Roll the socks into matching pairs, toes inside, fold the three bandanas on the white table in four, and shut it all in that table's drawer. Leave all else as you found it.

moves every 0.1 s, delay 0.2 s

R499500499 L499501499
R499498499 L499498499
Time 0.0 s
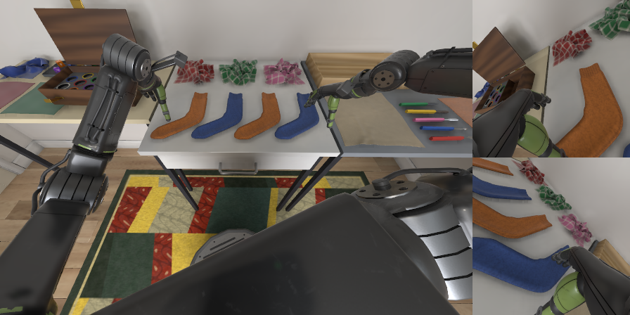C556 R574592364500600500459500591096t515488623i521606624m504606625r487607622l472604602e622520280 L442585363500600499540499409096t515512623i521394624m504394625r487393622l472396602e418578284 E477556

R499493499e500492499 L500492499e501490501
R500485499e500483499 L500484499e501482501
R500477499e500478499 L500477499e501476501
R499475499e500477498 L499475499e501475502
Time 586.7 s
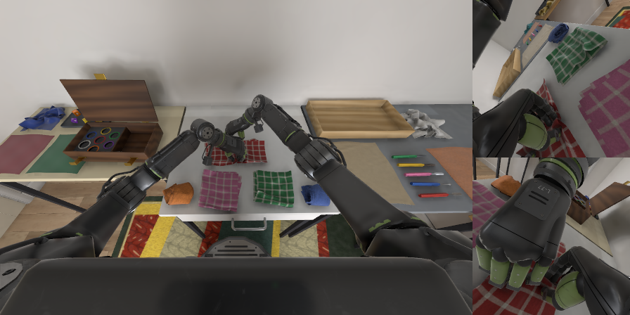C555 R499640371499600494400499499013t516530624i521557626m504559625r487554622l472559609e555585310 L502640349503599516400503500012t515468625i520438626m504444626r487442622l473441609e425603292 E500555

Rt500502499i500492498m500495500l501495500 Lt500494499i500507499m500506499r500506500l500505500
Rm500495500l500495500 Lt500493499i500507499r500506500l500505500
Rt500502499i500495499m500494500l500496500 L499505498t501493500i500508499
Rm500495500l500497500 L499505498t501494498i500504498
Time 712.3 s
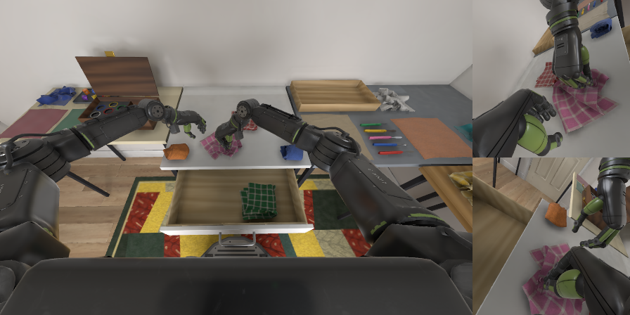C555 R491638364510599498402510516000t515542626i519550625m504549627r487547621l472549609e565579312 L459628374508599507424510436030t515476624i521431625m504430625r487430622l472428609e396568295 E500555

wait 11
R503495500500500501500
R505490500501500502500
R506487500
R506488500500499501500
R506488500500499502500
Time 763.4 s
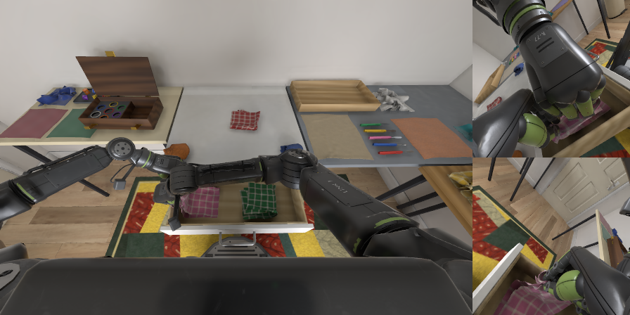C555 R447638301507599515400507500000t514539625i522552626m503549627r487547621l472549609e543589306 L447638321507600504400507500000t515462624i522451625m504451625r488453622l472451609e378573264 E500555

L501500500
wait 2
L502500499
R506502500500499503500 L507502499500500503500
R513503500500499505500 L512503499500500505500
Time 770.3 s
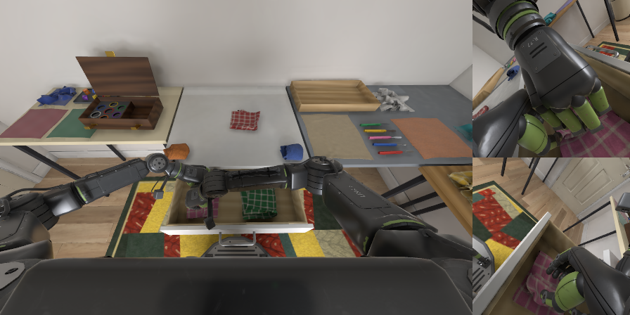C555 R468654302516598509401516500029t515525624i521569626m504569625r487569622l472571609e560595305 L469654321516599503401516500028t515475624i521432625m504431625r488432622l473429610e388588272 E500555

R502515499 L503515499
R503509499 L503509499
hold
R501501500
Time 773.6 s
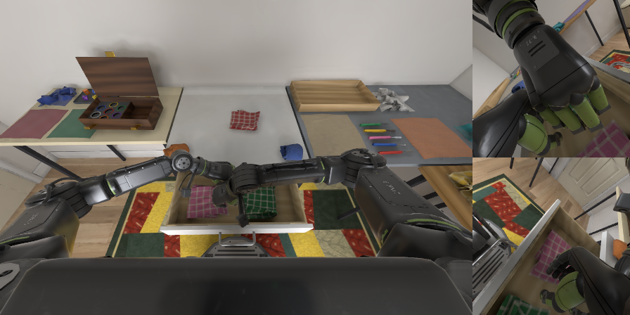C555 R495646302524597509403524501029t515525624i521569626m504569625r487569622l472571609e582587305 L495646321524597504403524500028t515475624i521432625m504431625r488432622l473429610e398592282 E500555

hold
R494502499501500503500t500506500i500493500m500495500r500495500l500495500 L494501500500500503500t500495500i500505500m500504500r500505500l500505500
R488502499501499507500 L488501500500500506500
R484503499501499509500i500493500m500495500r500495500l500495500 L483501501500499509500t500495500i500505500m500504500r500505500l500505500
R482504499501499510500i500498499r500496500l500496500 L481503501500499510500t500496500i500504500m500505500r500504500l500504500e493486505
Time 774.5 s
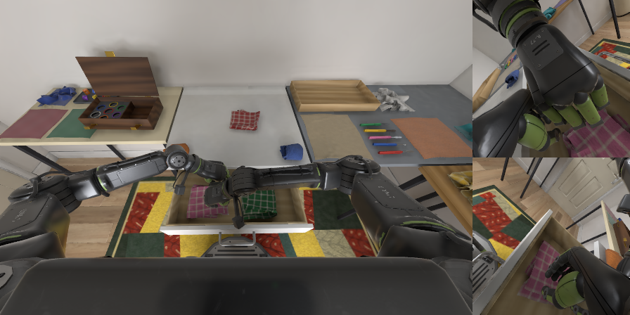C555 R484647302506599511400506500014t515533624i521560625m504563625r487562622l472563609e581591303 L484647322506600504400506499014t515468624i521439626m504439625r488439622l472436610e395587284 E500555

R473511499501499512500t500499500m500499500 L472511499500500511500t501491497i500505498m500503499
R472513499501499509500 L472512499500500509500t500501500i501500500m499500500
R474515499500499508500 L475514499500500508500t500503501
R479516499500499507500 L479516499500500507500
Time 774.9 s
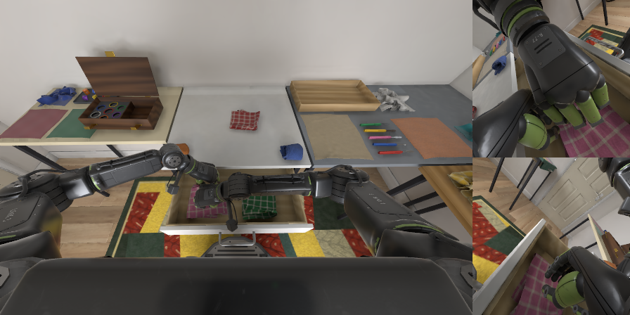C555 R472652302488599512401488497012t515533624i521560625m504561625r487561622l472563609e578598299 L471652322489599503401489498005t516462622i521443624m504440625r488439622l472437610e393584283 E500555

R486516499500500505500 L485517499500500505500
R492516499501500503500e492505497 L491516499500500503500m501500500
R495517499 L495517499
R497516500500500501500 L497516500
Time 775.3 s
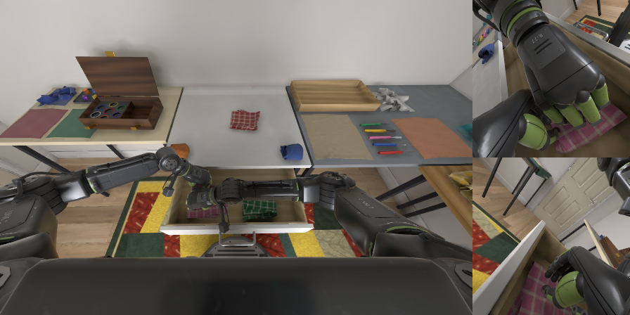C555 R463658301480597512402480496012t515533624i521560625m504560625r487561622l472563609e572603296 L463658322480598503402481498011t515466624i522441625m503440625r488439622l472437610e391583281 E500555

R498511499 L499510500
L501504499
hold
hold
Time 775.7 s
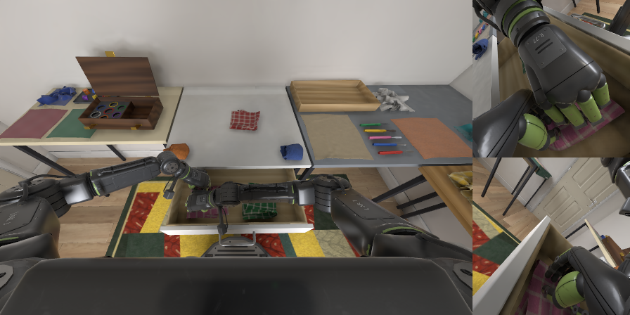C555 R461663301479597511402479496012t515533624i521560625m504560625r487561622l472563609e569605295 L462663322480598503402480499012t515467624i522440625m504440625r488439622l472437610e392585281 E500555

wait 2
R499501500 L499500499500500501500
R497501500 L497501499
R494501500 L495501500
R492501499 L495501499
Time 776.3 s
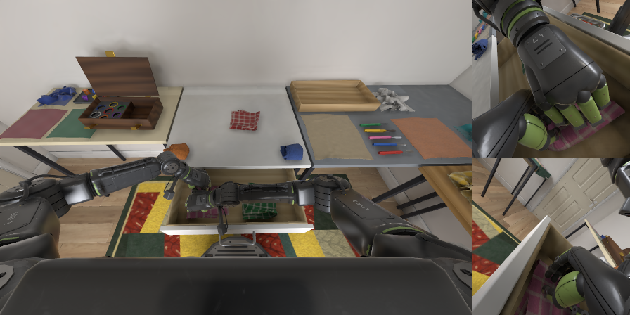C555 R461663302479597512402479496012t515533624i521560625m504560625r487561622l472563609e569605295 L461663322479598503402479498012t515467624i522440625m504440625r488439622l472437610e392585281 E500555

R491501499 L495500499
R491501499 L495500499
R491500499 L495500500
R491499499 L495500500
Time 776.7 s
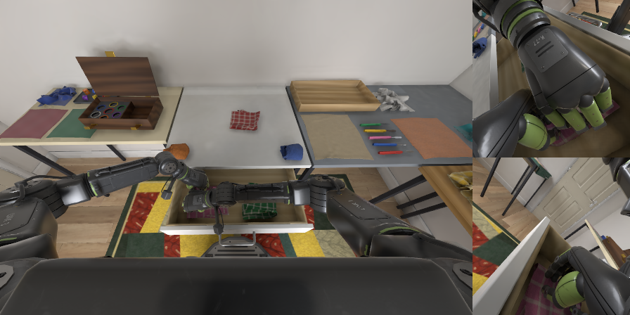C555 R458664302479597512402479496012t515533624i521560625m504560625r487561622l472563609e566605295 L459663322479598503402479499012t515467624i522440625m504440625r488439622l472437610e391585280 E500555

R493500500 L495500499
R493500500 L496500499
R494499499 L497499499
R496498499 L498497500
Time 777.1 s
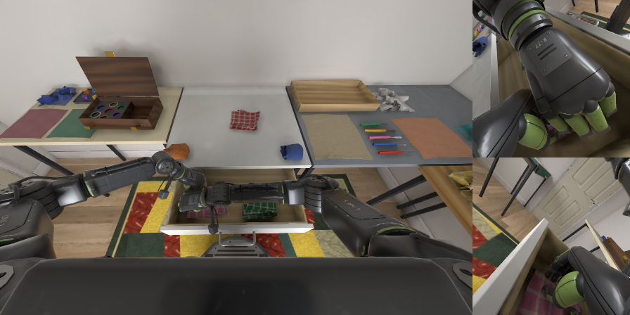C555 R454663302479597512402479496012t515533624i521560625m504560625r487561622l472563609e562605295 L457663322479598503402479498012t515467624i522440625m504440625r488439622l472437610e390584279 E500555

R499494499 L499493500
R501488499 L501488499
R504482500 L503482499
R507477500 L505477499
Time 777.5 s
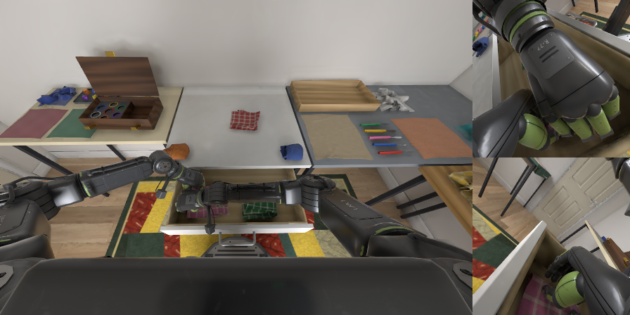C555 R452662301479597512402479496012t515533624i521560625m504560625r487561622l472563609e560605296 L455661322479598503402479498012t515467624i522440625m504440625r488439622l472437610e389583278 E500555

R511474500 L507474499
R513474499 L509475499
R509484499 L506484500
R503495499 L503495499
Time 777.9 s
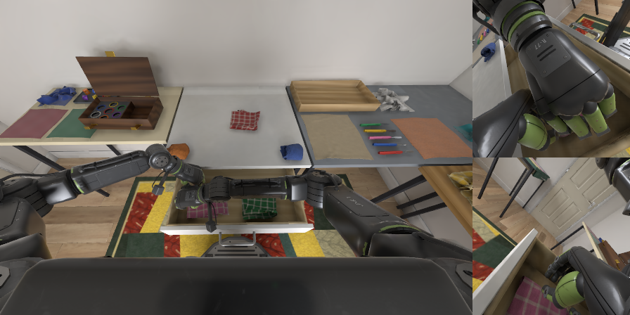C555 R455652302479597512402479496012t515533624i521560625m504560625r487561622l472563609e564602298 L457652322479598503402479498012t515467624i522440625m504440625r488439622l472437610e387580278 E500555

hold
hold
R509501499 L500499500501499499500
R517501499500500501500 L500497500501499498500
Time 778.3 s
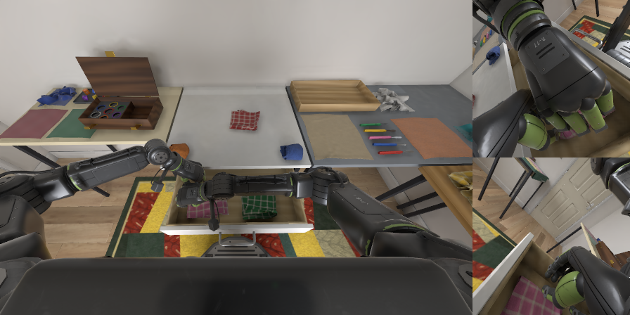C555 R457648302479597512402479496012t515533624i521560625m504560625r487561622l472563609e566601299 L458648322479598503402479498012t515467624i522440625m504440625r488439622l472437610e387579279 E500555

R521501500500500502500 L500496501500499497500
R522502500500500502500 L499495501500499496500
R524503500499500502500 L497494502500499496500
R526504500499500502500 L495492503501499496500
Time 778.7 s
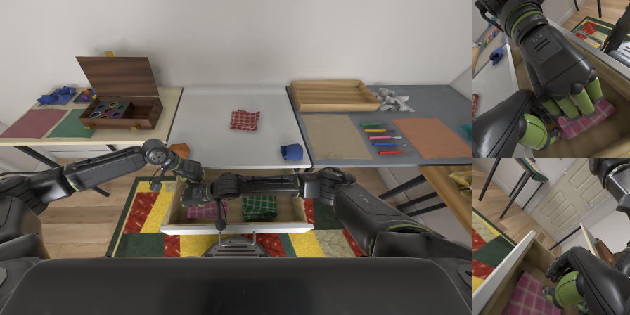C555 R462648302478597512403478496012t515533624i521560625m504560625r487561622l472563609e572600298 L458647322482598503402482497012t515467624i522440625m504440625r488439622l472437610e386578278 E500555

R527505501499499503500 L495491504501499495500
R528506501499499503500 L494489504500499494500e492490494
R529509501499500503500 L492486506500498492500
R530512501499500502500 L489484508501497490500
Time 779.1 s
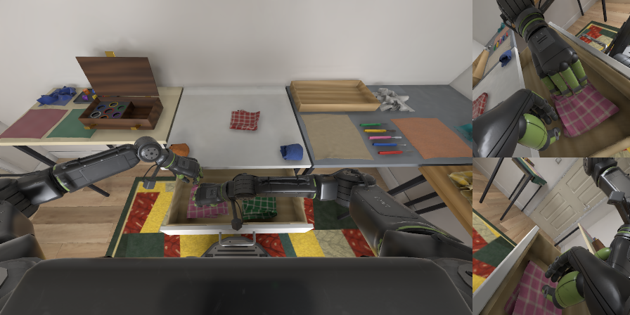C555 R473649302474596510403475496012t515533624i521560625m504560625r487561622l472563609e583598296 L456643324489599504401489496012t515467624i522440625m504440625r488439622l472437610e384576275 E500555

R527516501499500502500e520486499 L488484508501497490500
R521519501499500503500 L488485507501498490500
R513520500 L490488504501498491500
R507519500 L493491501500499492500
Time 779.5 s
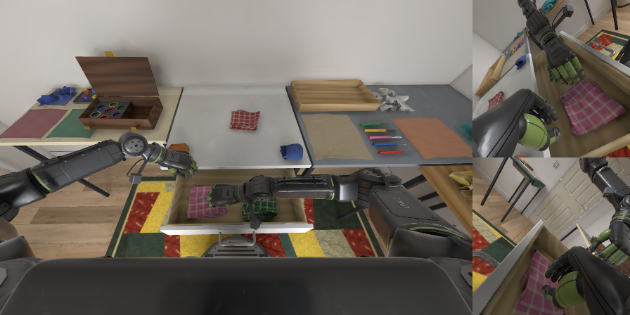C555 R484654303471595509404471496012t515533624i521560625m504560625r487561622l472563609e594594295 L452636327502600504400502492012t515467624i522440625m504440625r488439622l472437610e380572271 E500555

R502518499 L495492500500500494500
R501516500 L496494500501500495500
R501510500 L498496500
R501504500 L500499499500500499500
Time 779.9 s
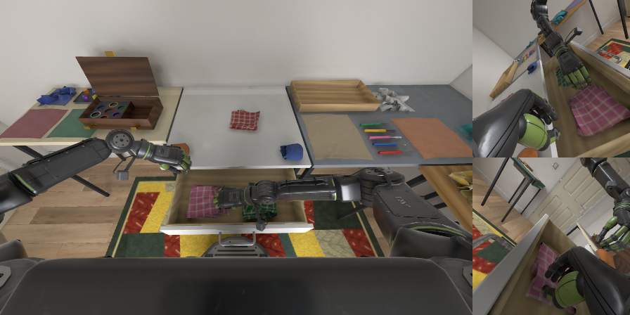C555 R488662303469595508405469497012t515533624i521560625m504560625r487561622l472563609e594593295 L449631329514599505401514491012t515467624i522440625m504440625r488439622l472437610e377571267 E500555

hold
hold
hold
hold
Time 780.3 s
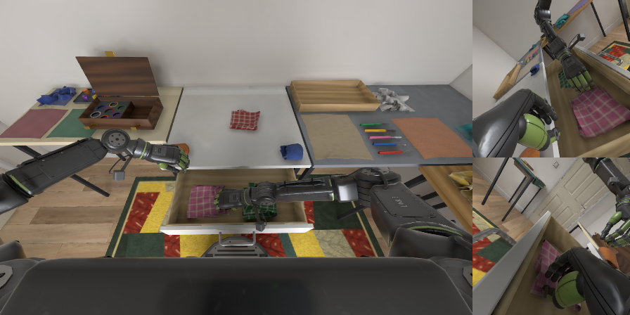C555 R488664303469595508405469497012t515533624i521560625m504560625r487561622l472563609e593594295 L449630329517598506402517490012t515467624i522440625m504440625r488439622l472437610e377571266 E500555

L502501499
L502501498
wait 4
R501502499
hold
R500503499
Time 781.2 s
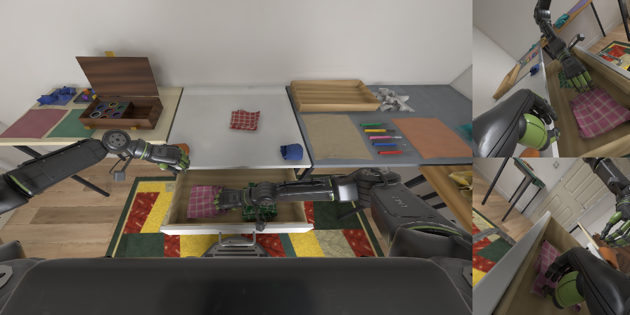C555 R488664303469595508405469497012t515533624i521560625m504560625r487561622l472563609e593594295 L449630328517598506402517491012t515467624i522440625m504440625r488439622l472437610e377571266 E500555

hold
R501502499
R501502500
hold
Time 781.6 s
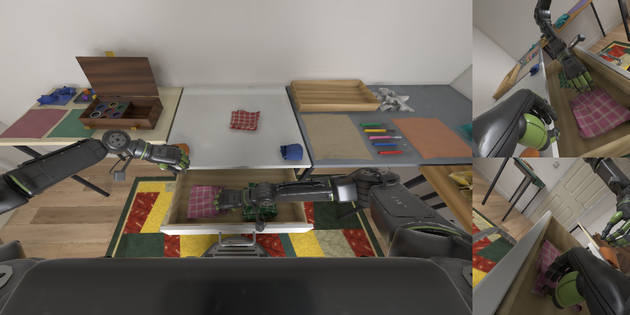C555 R488665303469595508405469497012t515533624i521560625m504560625r487561622l472563609e593594295 L449630328517598506402517490012t515467624i522440625m504440625r488439622l472437610e377571266 E500555

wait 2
R501501499
hold
R501502499
hold
R501503499
Rt500500501
hold
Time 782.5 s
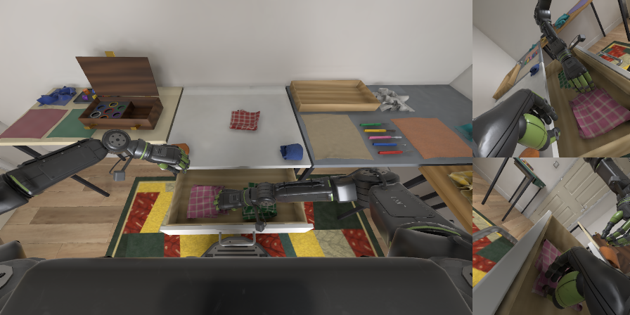C555 R488666303469595508405469497012t515534624i521560625m504560625r487561622l472563609e593594295 L449630328517598506402517490012t515467624i522440625m504440625r488439622l472437610e377571266 E500555

Rt500499501
R500502500
Rt500498501
Rt500497501
R501502499
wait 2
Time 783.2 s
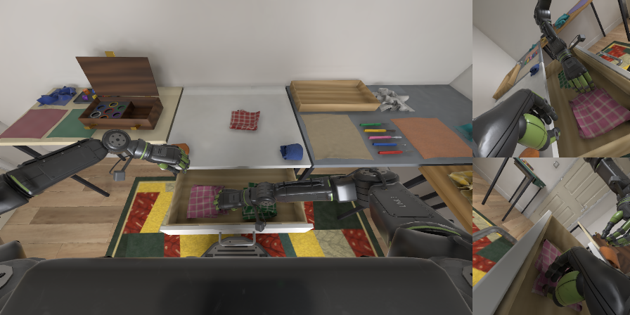C555 R488665303469595508405469497011t515534625i521560625m504560625r487561622l472563609e593594295 L449630328517598506402517490012t515467624i522440625m504440625r488439622l472437610e377571266 E500555

R501502499499500501500
R500501498498499503500t501497500
R498501498499499504500t501496500
R497502498499500506500
R496502497499500508500
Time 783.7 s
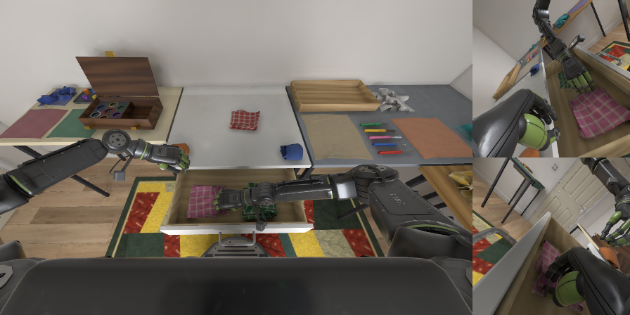C555 R487665303467594507406467496012t515533625i521560625m504560625r487561622l472563609e592592297 L449630328517598506402517491012t515467624i522440625m504440625r488439622l472437610e377571266 E500555

R495502497500499509500 L501501499
R494502497500499508500
R493501497t501499500r500496500l500496500
R492501497t500505499i500498500m500499500r500494500l500494500
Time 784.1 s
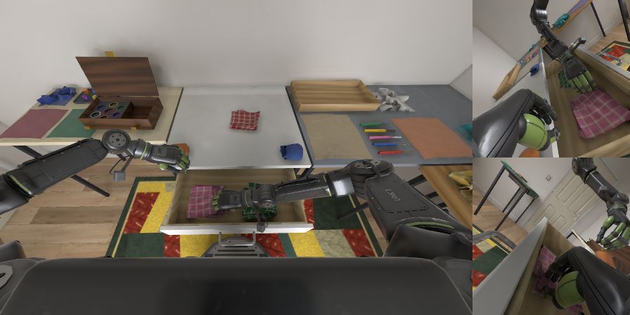C555 R485665302456590506410456496013t515532624i521560625m504560625r487561622l472563609e590590300 L449631328517598506402517490012t515467624i522440625m504440625r488439622l472437610e377571266 E500555

R493501497t501509498i500496499m500498499
R496501498t501509498
R497501498i500497499r500498500
Rt499500500i500499500m500499500l500499500
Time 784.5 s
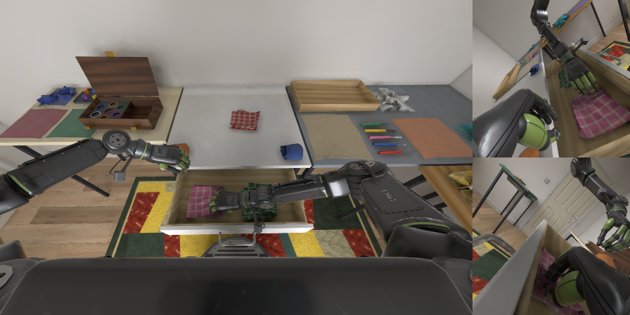C555 R482665301455589505411455496006t516538623i521558625m504559625r487556622l472558609e588592300 L449631328517598506402517490012t515467624i522440625m504440625r488439622l472437610e377571266 E500555

Rt499497501i500501501
Rm500500501l500499500
Rt500497501r500499500l500499500
Rl500499500
Rt500498501m500499500r500499500l500499500
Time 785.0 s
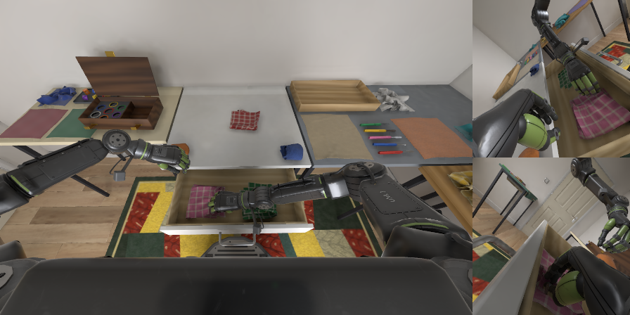C555 R481665301454589505411455496005t515538623i521557625m504558625r487554622l472556609e588593299 L449631328517598506402517490012t515467624i522440625m504440625r488439622l472437610e377571266 E500555

Rl500499500
R502499500r500499500
R505495502501500500500l500499500
R509494504t500497500i500503500m500503500r500506499l500507500
R514496506
R514501506r500507500l500507500
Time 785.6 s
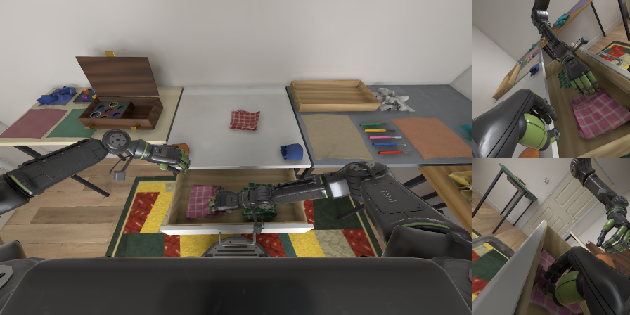C555 R482664301455589506411455496006t515536624i521557625m504557625r487553622l472555609e589592299 L449631328517598506402517490012t515467624i522440625m504440625r488439622l472437610e377571266 E500555

R510506504
R505508502
R502507500
R501505499
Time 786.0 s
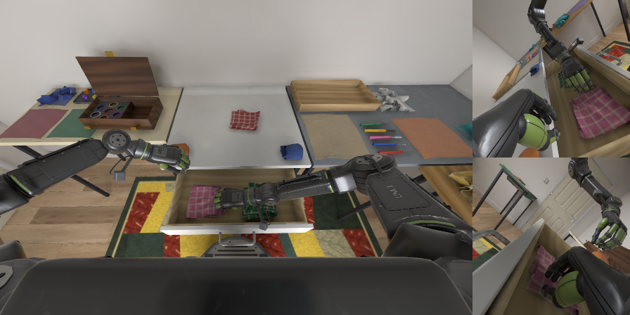C555 R487664304454589506411455495012t515534624i521560625m504560625r487560621l472563609e590587301 L449631328517598506402517490012t515467624i522440625m504440625r488439622l472437610e377571266 E500555

R501504499
Rt500498501
hold
hold
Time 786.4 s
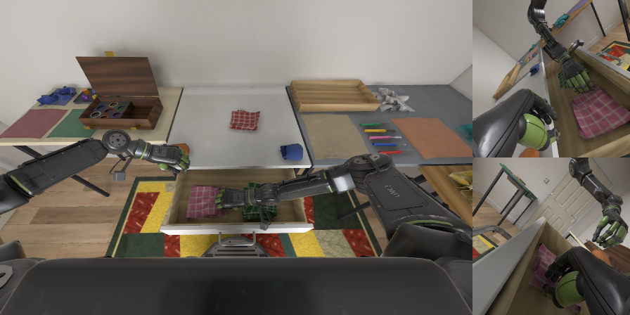C555 R487665304454589506411455495010t515536623i521560625m504560625r487560622l472563610e589587302 L449631328517598506402517490012t515467624i522440625m504440625r488439622l472437610e377571266 E500555

Rt500496501
Rt500495501
R500502499t500495502
Rt500494502
hold
hold
Rt500494501
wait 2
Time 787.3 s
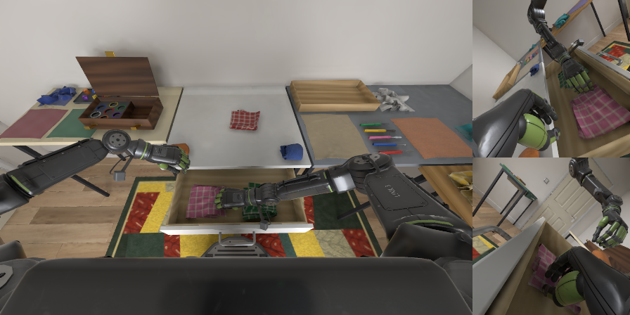C555 R487665304454589506411455495011t515534624i521560625m504560625r487560622l472563610e589587302 L449631328517598506402517490012t515467624i522440625m504440625r488439622l472437610e377571266 E500555

Rt500494501
hold
Rt500494501
Rt500493501
hold
R500503499t500493502
R499503499
R497503499
R495503498
R494504497
R493504497
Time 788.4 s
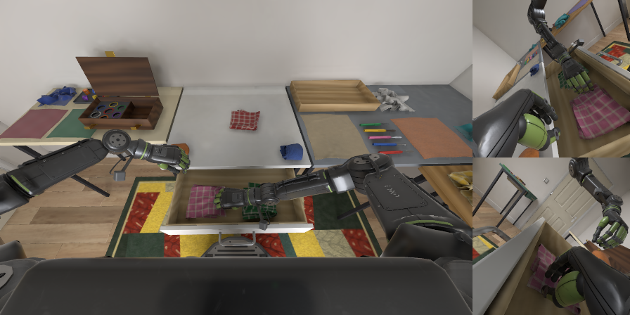C555 R486665304454589506411455495014t515532625i521560625m504560625r487560622l472563610e589588302 L449631328517598506402517491012t515467624i522440625m504440625r488439622l472437610e377571266 E500555

R493503497t501497500
R493503497
R494503497t502498500
R496502498t502499500
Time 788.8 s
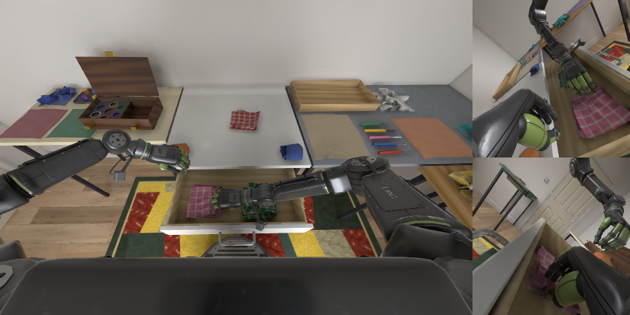C555 R483664304455589506411455495015t514531625i521560625m504560625r487560622l472563610e588589301 L449631328517598506402517490012t515467624i522440625m504440625r488439622l472437610e377571266 E500555

R497502498
R498502498t501500500
R499502498
Rt501500501
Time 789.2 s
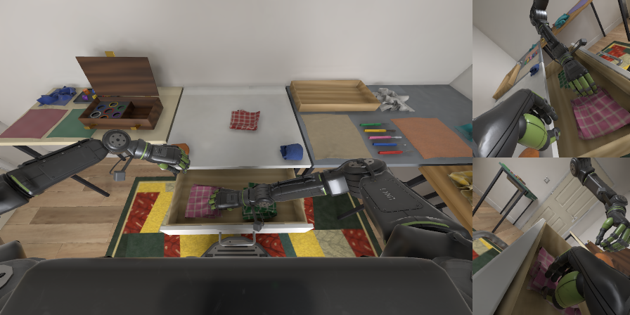C555 R481665303455589506411455495015t515531624i521560625m504560625r487560622l472563610e587591301 L449631328517598506402517490012t515467624i522440625m504440625r488439622l472437610e377571266 E500555

R500502499t501500501
Rt501500501
R500501499
R501495500t500499500
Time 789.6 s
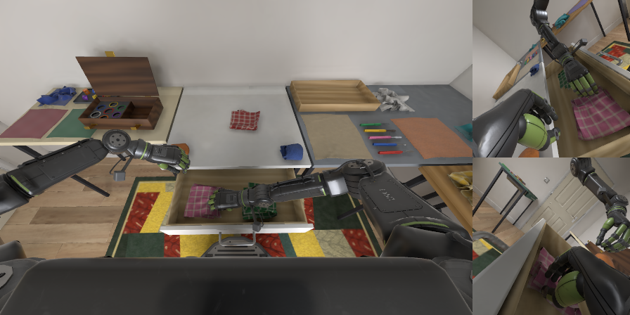C555 R481665303455589506411455495013t515532625i521560625m504560625r487560622l472563610e587591300 L449631328517598506402517491012t515467624i522440625m504440625r488439622l472437610e377571266 E500555

R503489500
R505486501t499501499
R507487501501501500500
R509488503502501500500
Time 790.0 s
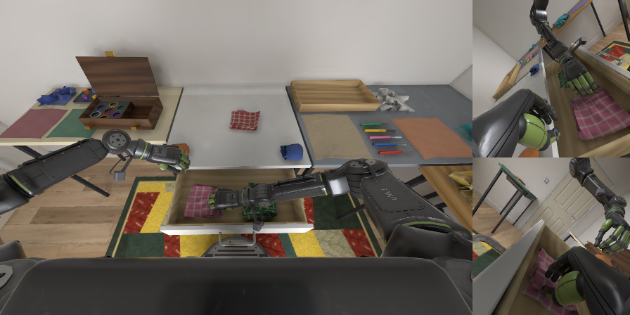C555 R481662303455589506411455495014t516532625i521560625m504560625r487560622l472563610e588591300 L449631328517598506402517490012t515467624i522440625m504440625r488439622l472437610e377571266 E500555

R513490505503501499500
R518490509504501499500
R523490510505501499500
R526491513505502499500
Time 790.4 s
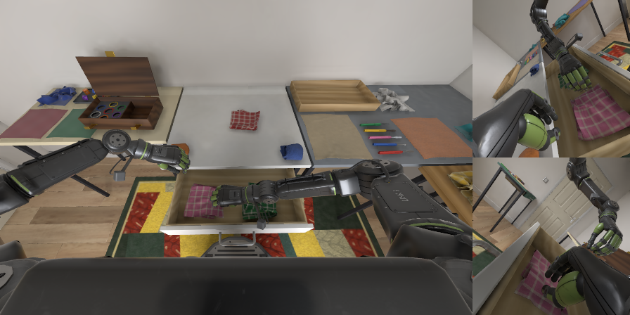C555 R485657305455589509410456495012t515533624i521560625m504560625r487560622l472563610e594589298 L449631328517598506402517491012t515467624i522440625m504440625r488439622l472437610e377571266 E500555

R527494515505502499500
R527497515506502499500
R525499515506502499500
R523501515505502499500
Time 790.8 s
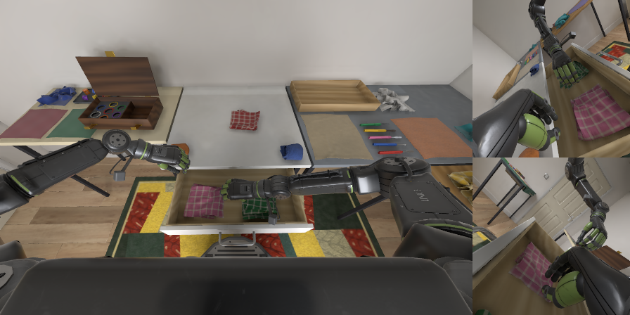C555 R496653311457589517410457495012t515533624i521560625m504560625r487560622l472563610e602582297 L449631328517598506402517490012t515467624i522440625m504440625r488439622l472437610e377571266 E500555

R522501516505502499500
R520503514505502499500
R517504513505501499500
R515504513504501499500
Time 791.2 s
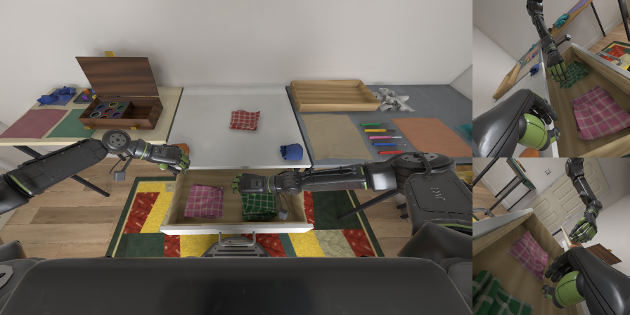C555 R506652318459588525409459494012t515533624i521560625m504560625r487560622l472563610e607577295 L449631328517598506402517490012t515467624i522440625m504440625r488439622l472437610e377571266 E500555

R513504512503502499500
R512505510503502499500
R511505510503501499500
R508504506502501500500
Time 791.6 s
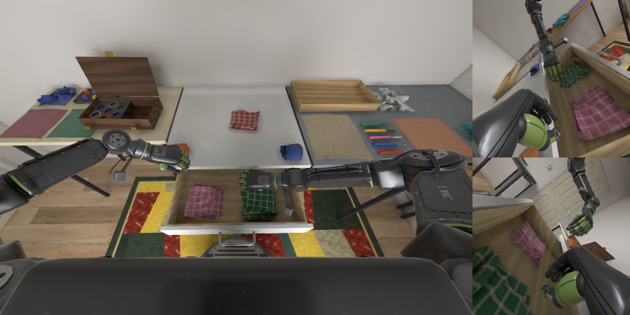C555 R512654324461587531408461494012t515533624i521560625m504560625r487560622l472563610e609574295 L449631328517598506402517490012t515467624i522440625m504440625r488439622l472437610e377571266 E500555

hold
hold
hold
R501509502501499499500
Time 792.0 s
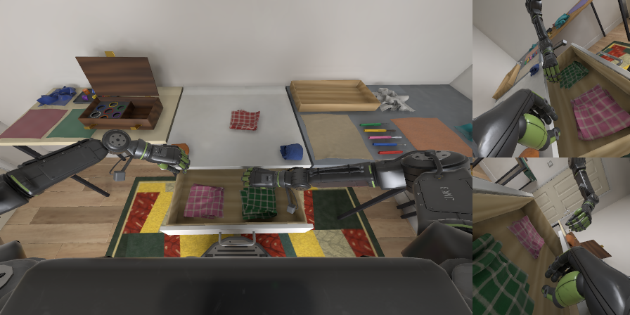C555 R515655327461586534408461494012t515533624i521560625m504560625r487560622l472563610e610574294 L449631328517598506402517490012t515467624i522440625m504440625r488439622l472437610e377571266 E500555

R503516505
R503520506
R502519504e489504508
R501515502e491503506
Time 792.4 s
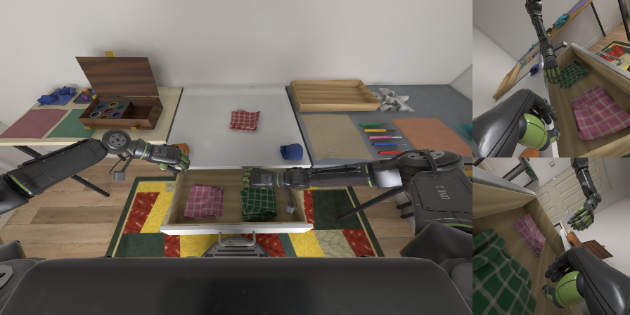C555 R516658329462586535408462493012t515533624i521560625m504560625r487560622l472563610e608575296 L449631328517598506402517490012t515467624i522440625m504440625r488439622l472437610e377571266 E500555

R501511501e495503502
R500507500e498503500
R500504499
hold
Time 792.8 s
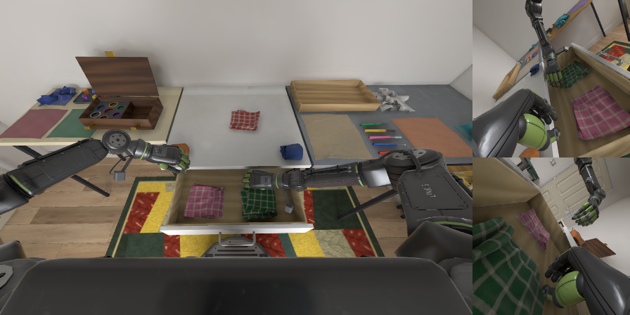C555 R516665330462586534408462493012t515533624i521560625m504560625r487560622l472563610e604578298 L449631328517598506402517490012t515467624i522440625m504440625r488439622l472437610e377571266 E500555

hold
R501501500
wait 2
Rt501499501
R500502499
hold
R501503499t501498500
hold
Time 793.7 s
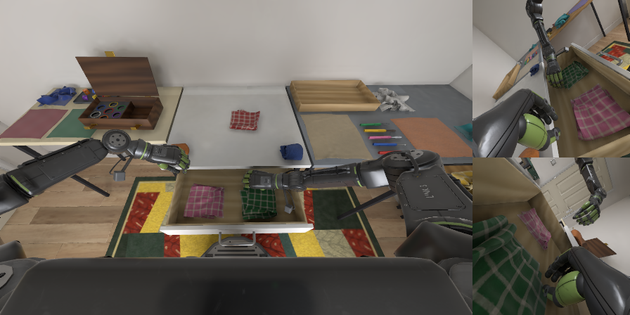C555 R516665330462586535408462493011t515534624i521560625m504560625r487560622l472563610e604578298 L449631328517598506402517490012t515467624i522440625m504440625r488439622l472437610e377571266 E500555

hold
R500502499t501497501
hold
Rt501497501
Rt501497501
Rt502496501
R500502499
R498502499
R497503498
R496503497
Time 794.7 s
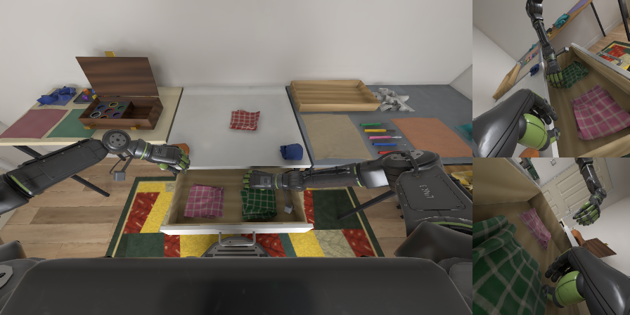C555 R516665330462586535408462493012t515534624i521560625m504560625r487560622l472563610e604578298 L449631328517598506402517490012t515467624i522440625m504440625r488439622l472437610e377571266 E500555

R494503496
R492503495
R491502495
R491502495t503499500
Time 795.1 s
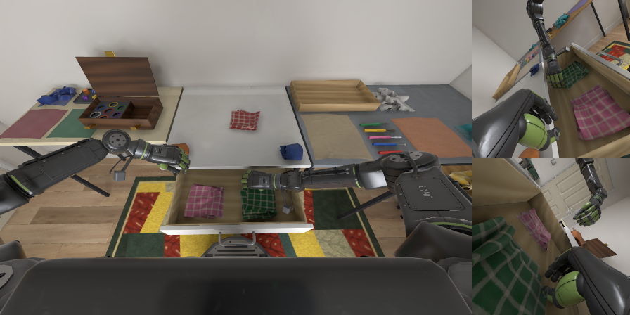C555 R514665330462586535408462493014t514532625i521560625m504560625r487560622l472563610e603579297 L449631328517598506402517490012t515467624i522440625m504440625r488439622l472437610e377571266 E500555

R492502495
R493503495t503500500
R494502496
R495502497t503500501
